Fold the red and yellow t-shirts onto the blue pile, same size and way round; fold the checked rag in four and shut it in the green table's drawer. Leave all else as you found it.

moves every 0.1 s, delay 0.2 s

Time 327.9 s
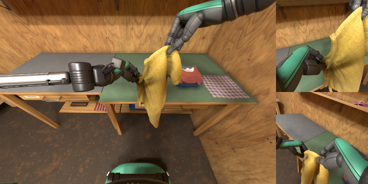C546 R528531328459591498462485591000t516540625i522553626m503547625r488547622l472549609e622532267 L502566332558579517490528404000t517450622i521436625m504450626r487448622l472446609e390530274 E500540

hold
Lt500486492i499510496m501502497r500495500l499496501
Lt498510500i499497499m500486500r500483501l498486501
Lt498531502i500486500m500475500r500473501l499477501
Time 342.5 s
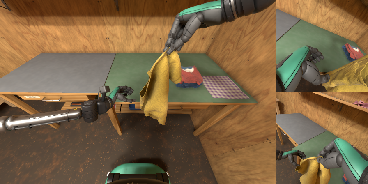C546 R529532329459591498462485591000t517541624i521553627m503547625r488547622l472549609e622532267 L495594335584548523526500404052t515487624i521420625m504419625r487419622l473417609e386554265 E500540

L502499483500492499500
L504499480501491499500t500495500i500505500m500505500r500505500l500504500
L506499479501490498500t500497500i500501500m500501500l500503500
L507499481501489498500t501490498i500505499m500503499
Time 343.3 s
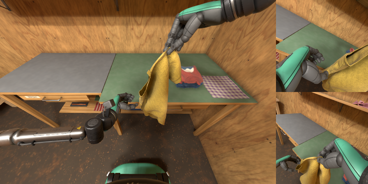C546 R529532329459591498462485591000t517541624i521553627m503547625r488547622l472549609e622532267 L498594324579545542547500412034t515476623i521428625m504426625r487426622l473423609e390562265 E500540

L515506502t500504500e516521503
L515508503
L514508505
L513506505
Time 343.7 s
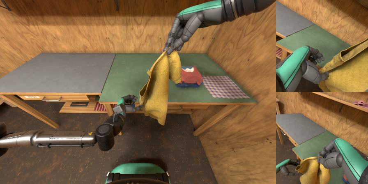C546 R529532329459591498462485591000t517541624i521553627m503547625r488547622l472549609e622532267 L503595323576543549554500416039t515480624i521426626m504426625r487426622l473423609e397570268 E500540

L510505505
L506504505e507508500
L503502503
hold
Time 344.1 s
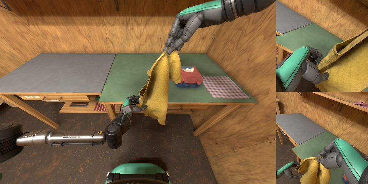C546 R528532329459591498462485591000t517541624i521553627m503547625r488547622l472549609e622532267 L508598325576543549554500416040t515481624i521426626m504426625r487426622l473423609e402574271 E500540

hold
hold
hold
hold
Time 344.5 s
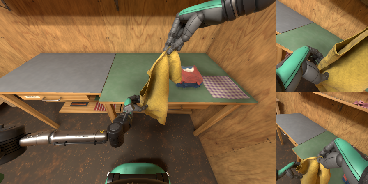C546 R529531329459591498462485591000t517541624i521553627m503547625r488547622l472549609e622532267 L509598326576543548554500416040t515481624i521426626m504426625r487426622l473423609e403576270 E500540

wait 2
L499499501t500496500i500505500m500504500r500505500l500503500
L498499501t500495500i500506500m500505500r500506500l500504500
L497499502i500506500m500505500r500506500l500504500
L497500502t500496500i500506500m500505500r500506500l500504500
L498500502t500497500i500506500m500505500r500506500l500504500
L498499502t500497500i500506500m500505500r500506500l500505500
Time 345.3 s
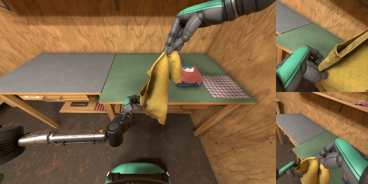C546 R529531329459591498462485591000t517541624i521553627m503547625r488547622l472549609e622532267 L508598326576543548554500416029t515476624i521432626m504431625r487432622l473427609e402575270 E500540

Lt500496500i500506500m500505500r500506500l500505500
Li500506500m500505500r500506500l500505500
Lt500496500i500506500m500505500r500506499l500505500
Lt500496500i500507500m500505500r500506499l500505500
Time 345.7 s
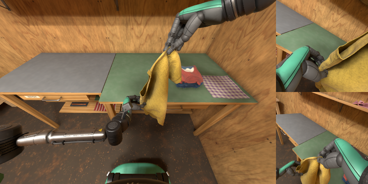C546 R529531329459591498462485591000t517541624i521553627m503547625r488547622l472549609e622532267 L508598327576543548554500416018t515472624i521440626m504437625r487440622l473433609e402575270 E500540

Lt500496500i500507499m500505500r500506500l500506500
Lt499496500i500507499m500505500l500506500
Lt499496500i500506499m500505500r500505500l500506500
Lt500495500m500505500r500505500l500506500
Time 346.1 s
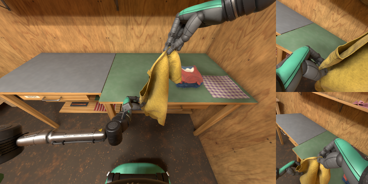C546 R529531329459591498462485591000t517541624i521553627m503547625r488547622l472549609e622532267 L508598327576543548554500416007t516467624i521448626m504443625r487447622l473440610e402575270 E500540

Lt500495500i500503499m500505500l500506500
Lt500494500m500506500l500506500
Lt500495499i500501499m500504499
Lt501485495i499508497m500505497
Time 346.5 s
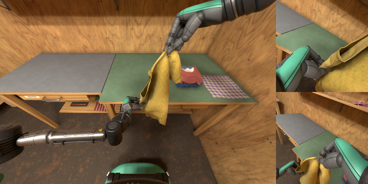C546 R529531329459591498462485591000t517541624i521553627m503547625r488547622l472549609e622532267 L508598327576543548554500416001t515465625i521451625m504448626r487452622l472448610e402575270 E500540

Lt503473489i498514494m501508495
Lt504464483i497518491m501510494
hold
Lt504465484
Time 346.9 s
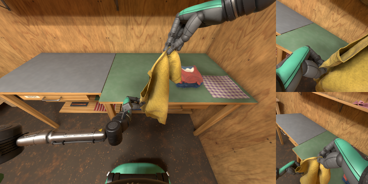C546 R529531329459591498462485591000t517541624i521553627m503547625r488547622l472549609e622532267 L508598327576543548554500416000t515465625i521452625m504450626r487453622l472451610e402575270 E500540

hold
hold
hold
hold
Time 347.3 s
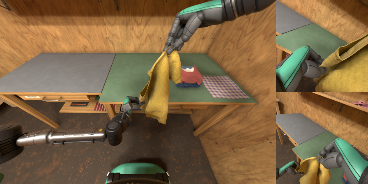C546 R529531329459591498462485591000t517541624i521553627m503547625r488547622l472549609e622532267 L508598327576543548554500416000t515463625i522451625m502450626r487453622l472451610e402575270 E500540

hold
hold
hold
hold
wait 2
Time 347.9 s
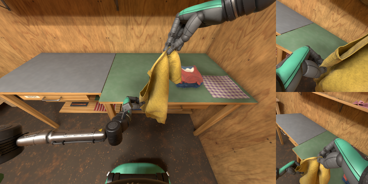C546 R529531329459591498462485591000t517541624i521553627m503547625r488547622l472549609e622532267 L508598327576543548554500416000t515463625i522451625m502450626r487453622l472451610e402575270 E500540

hold
R500500501 L497498503500501502500
R500501503500501499500 L493496506500503504500
R500501505 L489492510500505506500
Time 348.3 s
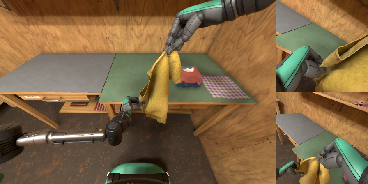C546 R529531329459591498462485591000t517541624i521553627m503547625r488547622l472549609e622532267 L508598327576543548554500416000t515463625i522451625m502450626r487453622l472451610e402575270 E500540

R501502506500502499500 L486491512499507508500
R502502507500502499500 L484488513499508509500
R502503507500502499500 L484486513500509510500
R502503506500502498500 L484485512500509510500
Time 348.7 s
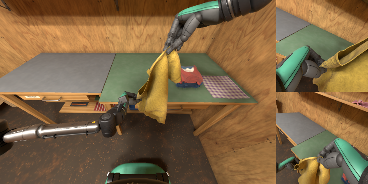C546 R529532331460592499463485592000t517541624i521553627m503547625r488547622l472549609e621532268 L503596331575551542547504412000t515463625i522451625m502450626r487453622l472451610e397569270 E500540

R502504505 L483484510500509510500
R502503504500502499500 L483483507499509510500
R502503504499502499500 L483482506499509510500e486471494
R503504503500502498500 L483481505500509510500e487471493
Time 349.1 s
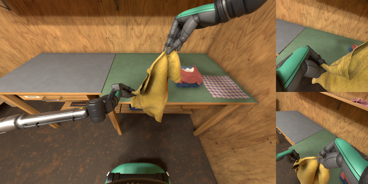C546 R530534333462592499465486593000t517541624i521553627m503547625r488547622l472549609e620532269 L496590335572561533534510407000t515463625i522451625m502450626r487453622l472451610e391559269 E500540

R504504503500502498500 L482480505500509510500
R504505503500502499500 L483479504499509510500
R504504503500502499500 L483477504499509510500
R504505502500502499500 L484477503500509510500
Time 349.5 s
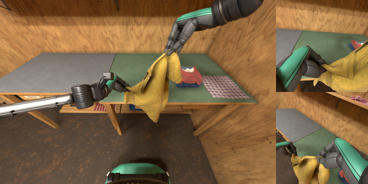C546 R531536335464593500468487594000t517541624i521553627m503547625r488547622l472549609e620532269 L489583337566572524521513403000t515462625i522450626m502450626r487453622l472451610e385548266 E500540

R504505501500502498500 L484476503500509510500
R504505501500502498500 L486476502500508510500
R503505500500502499500 L487476502499508510500
R503506499499502499500 L488476500499508509500
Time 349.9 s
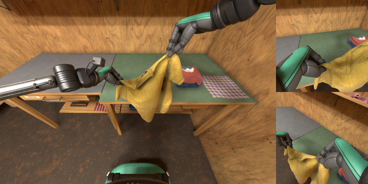C546 R533538336465594501470488595000t517541624i521553627m503547625r488547622l472549609e621533269 L482573338557581516507514401000t516460624i523449626m502450625r487453622l472451610e382540262 E500540

R503506498 L489476498500508508500
R503507497500501499500 L490476496500508508500
R503507496500502499500 L491475494499507508500
R503508494500502499500 L491474493499507508500
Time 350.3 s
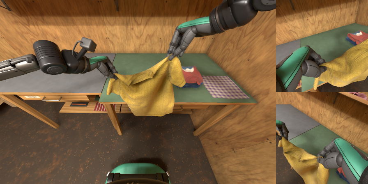C546 R534541335466594501472489595000t517541624i521553627m503547625r488547622l472549609e621533268 L476564338548587510494514401000t516460624i523449626m502450625r487453622l472451610e381535260 E500540

R503508494 L492474491500507508500
R502508493500501499500 L493475490500507508500e499489498
R502507493500501499500 L494477490500506507500e500490499
R502506493500501499500 L495481492499505506500e500491500
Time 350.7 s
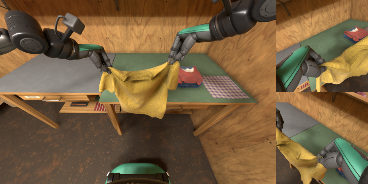C546 R535544333468595502474489596000t517541624i521553627m503547625r488547622l472549609e623534265 L473554334538592505483512402000t516460624i523449626m502450625r487453622l472451610e381531260 E500540

R501504495500501499500 L497487494499504504500
R500502498 L499492496
R500501499 L500497498500501501500
hold
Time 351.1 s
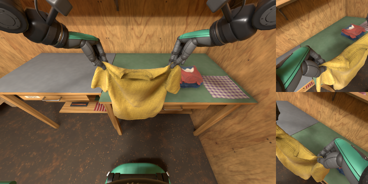C546 R536546331469595503475489596000t516541624i521553627m503547625r488547622l472549609e624534263 L471547331532595502476510404000t516460624i523449626m502450625r487453622l472451610e381527259 E500540

L500500500
hold
hold
hold
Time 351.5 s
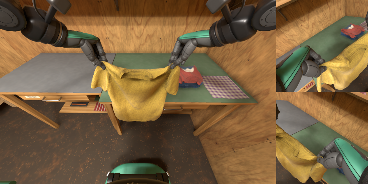C546 R536547331469595502475490596000t516541624i521553627m503547625r488547622l472549609e624534263 L471547331531595502475510404000t516460624i523449626m502450625r487453622l472451610e381527259 E500540

hold
hold
hold
hold
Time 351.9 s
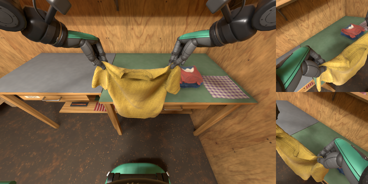C546 R536547331469595502475490596000t516541624i521553627m503547625r488547622l472549609e624534263 L471547331531595502475510404000t516460624i523449626m502450625r487453622l472451610e381527259 E500540

hold
hold
hold
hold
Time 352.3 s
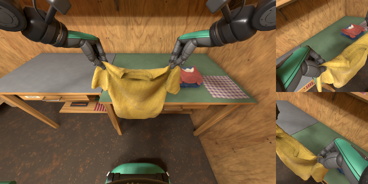C546 R536547331469595502475490596000t517541624i521553627m503547625r488547622l472549609e624534263 L471547331531595502475510404000t516460624i523449626m502450625r487453622l472451610e381527259 E500540

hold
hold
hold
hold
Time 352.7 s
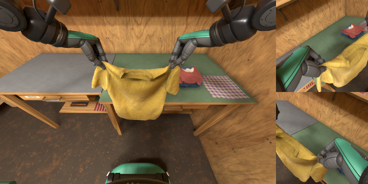C546 R536547331469595502475490596000t517541624i521553627m503547625r488547622l472549609e624534263 L471547331531595502475510404000t516460624i523449626m502450625r487453622l472451610e381527259 E500540

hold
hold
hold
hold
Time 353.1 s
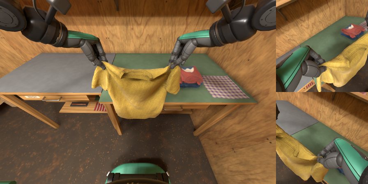C546 R536547331469595502475490596000t517541624i521553627m503547625r488547622l472549609e624534263 L471547331531595502475510404000t516460624i523449626m502450625r487453622l472451610e381527259 E500540

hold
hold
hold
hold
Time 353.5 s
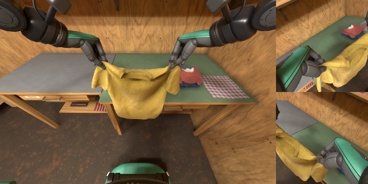C546 R536547331469595502475490596000t517541624i521553627m503547625r488547622l472549609e624534263 L471547331531595502475510404000t516460624i523449626m502450625r487453622l472451610e381527259 E500540

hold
R500503503 L500503504
R501506507 L499506508
R501511512 L499510512
R501513516 L499513515
R501515518 L499516517
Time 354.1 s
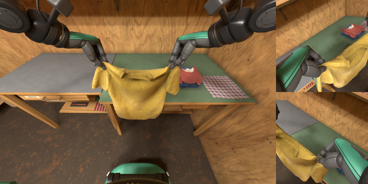C546 R536548332469595502475490596000t517541624i521553627m503547625r488547622l472549609e624535263 L470548332531595502475510404000t516460624i523449626m502450625r487453622l472451610e381528260 E500540

R501516519 L499516519
R501516519 L499516520
R501516519 L499516520
R501516520 L499517519
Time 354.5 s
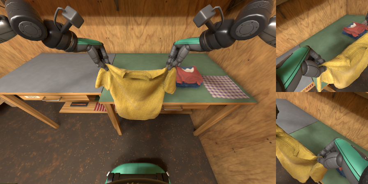C546 R537554339469595502475490596000t517541624i521553627m503547625r488547622l472549609e623537266 L470554339531595501475510404000t516460624i523449626m502450625r487453622l472451610e383529263 E500540

R501516520e495503508 L499516519
R501516520499502499500 L499516519500498501500
R501515520498503499500 L499515520499497501500
R500515520498503498500 L500516520498497502500
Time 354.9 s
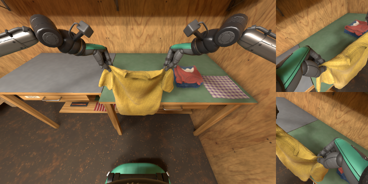C546 R537561348469595502475490596000t517541624i521553627m503547625r488547622l472549609e620539269 L470561347531595501475509404000t516460624i523449626m502450625r487453622l472451610e385531267 E500540

R500516520498503498500 L500516521498497502500
R500516520498503498500 L500516520498497502500e510499514
R501516520498503498500 L500515520498497502500
R500515520498503498500 L500515520498497502500
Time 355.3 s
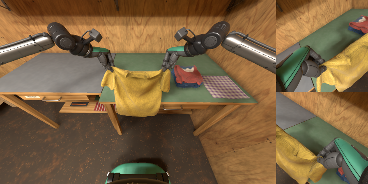C546 R537567356471596500479494597000t516541624i521553627m503547625r488547622l472549609e617541274 L469568356529596500479506403000t516460624i523449626m502450625r487453622l472451610e388533273 E500540

R500514520498503498500 L500515520498498502500
R500514520 L500514519498498501500
R500513518499502498500 L500512518499497501500
R500510514499502499500 L500510514499498501500
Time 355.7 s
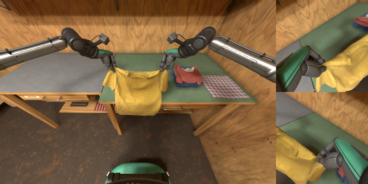C546 R537574364474596497482498598000t516541624i521553627m503547625r488547622l472549609e612543280 L469574364526596497482502402000t516460624i523449626m502450625r487453622l472451610e393533279 E500540

R500507510499502499500 L500507510499498501500
R500504505 L500504505500499501500
hold
hold
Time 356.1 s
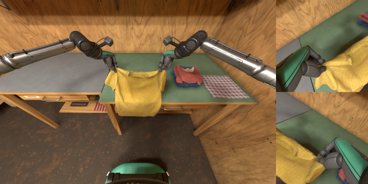C546 R537578370475597496485500599000t516542624i521553627m503547625r488547622l472549609e608544283 L469578370525597496485500401000t516460624i523449626m502450625r487453622l472451610e397535283 E500540

hold
hold
hold
hold
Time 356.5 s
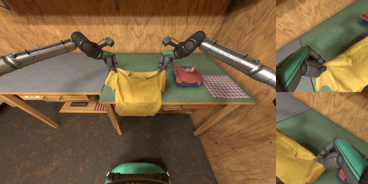C546 R537579371476597496485500599000t516542624i521553627m503547625r488547622l472549609e607545284 L469579371525597497485500401000t516460624i523449626m502450625r487453622l472451610e397535283 E500540

R500499500
B503500500
B508500500
B514500500
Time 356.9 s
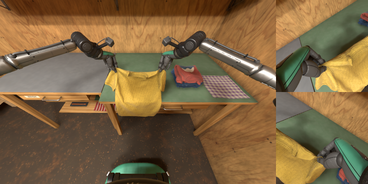C546 R537579371476597496485500599000t516542624i521553627m503547625r488547622l472549609e607545284 L469579371525597497485500401000t516460624i523449626m502450625r487453622l472451610e397535283 E500540

B520500500
B525500499
B528500499
B531500499
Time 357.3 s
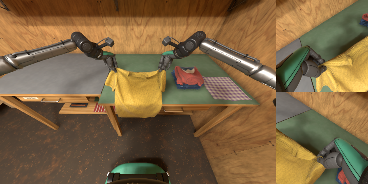C546 R537579371476597496485500599000t516542624i521553627m503547625r488547622l472549609e607545284 L469579371525597497485501401000t516460624i523449626m502450625r487453622l472451610e397535284 E500540

B535499500
B538499500
B539500500
B540500499
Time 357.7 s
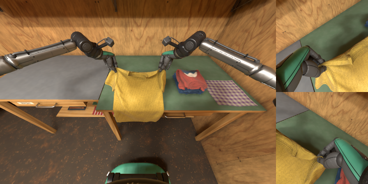C546 R537579371476597496485500599000t516542624i521553627m503547625r488547622l472549609e607545284 L469579371525597497485500401000t516460624i523449626m502450625r487453622l472451610e397535284 E500540

B540500499
B539500499
B538500499
B536499500
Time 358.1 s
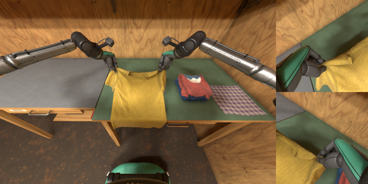C546 R537579371476597496485500599000t516542624i521553627m503547625r488547622l472549609e607545284 L469579371525597497485500401000t516460624i523449626m502450625r487453622l472451610e398535283 E500540

B533499500
B529500500
B525500499
B521500499
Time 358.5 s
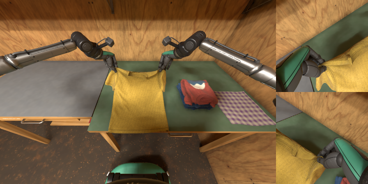C546 R537579371476597496485500599000t516542624i521553627m503547625r488547622l472549609e607545283 L469579370525597496485500401000t516460624i523449626m502450625r487453622l472451610e397535283 E500540

B516500500
B511500500
hold
hold
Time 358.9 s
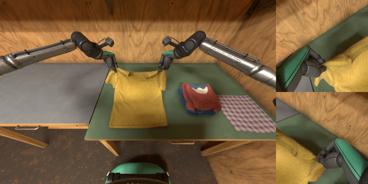C546 R537579371476597496485500599000t516542624i521553627m503547625r488547622l472549609e607545283 L469579370525597496485500401000t516460624i523449626m502450625r487453622l472451610e397535283 E500540

hold
hold
hold
hold
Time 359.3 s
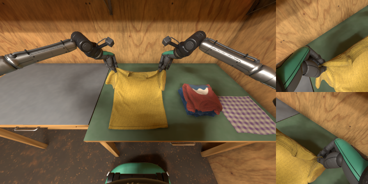C546 R537579371476597496485500599000t516542624i521553627m503547625r488547622l472549609e607545284 L469579371525597497485500401000t516460624i523449626m502450625r487453622l472451610e397535283 E500540

hold
hold
hold
hold
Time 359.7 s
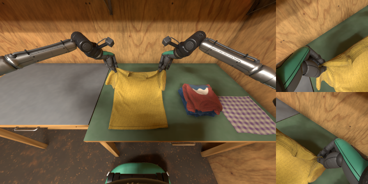C546 R537579371476597496485500599000t516542624i521553627m503547625r488547622l472549609e607545284 L469579371525597496485500401000t516460624i523449626m502450625r487453622l472451610e397535283 E500540

hold
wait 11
R500502503 L500502503
R500505507500500499500 L500505506500499501500
R499509511499501498500 L500508510499499502500
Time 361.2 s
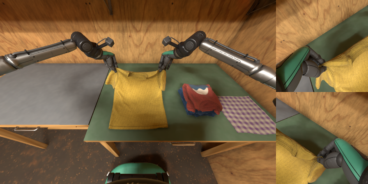C546 R537579371476597496485500599000t516542624i521553627m503547625r488547622l472549609e607545284 L469579371525597497485500401000t516460624i523449626m502450625r487453622l472451610e397535283 E500540

R499510514499501497500 L500511513499499503500
R499512516499501497500 L500513515499499503500
R499513517499501497500 L500514516499498503500
R499515516499502497500 L500513516499498503500
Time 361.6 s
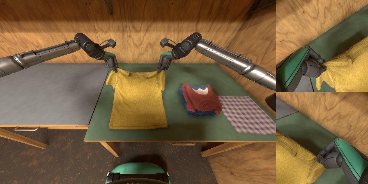C546 R537582375478597495486502599000t516542624i521553627m503547625r488547622l472549609e604545287 L469582374522597496486499401000t516460624i523449626m502450625r487453622l472451610e400536286 E500540

R500515516500502497500 L500514515499498503500
R500515516500501497500 L500515515500498503500
R499515516500501497500 L500515515500498503500
R499515515499502497500 L501515514499499503500
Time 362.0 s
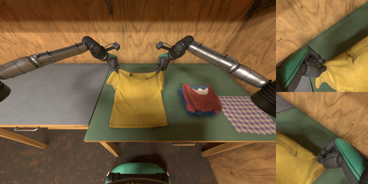C546 R537588382482598494488504599000t516542624i521553627m503547625r488547622l472549609e598547291 L469588381519598494489496401000t516460624i523449626m502450625r487453622l472451610e406538290 E500540

R499516514499502497500 L501516514499499503500
R499516514499502497500 L500517514499498503500
R499517513499501497500 L500517513499498503500
R500517513499502497500 L500517513499498503500
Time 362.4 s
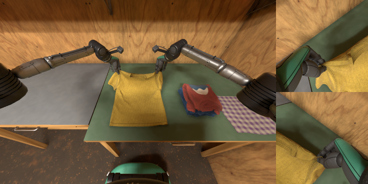C546 R537595388486599493490506599000t516542624i521553627m503547625r488547622l472549609e591548294 L469595387515599493491494401000t516460624i523449626m502450625r487453622l472451610e413540294 E500540

R500518513499502497500 L501518513499498503500
R499518513499502497500 L501518513499498503500
R499519512499501497500 L501518512499498503500
R499519511500501498500 L500518511499499503500
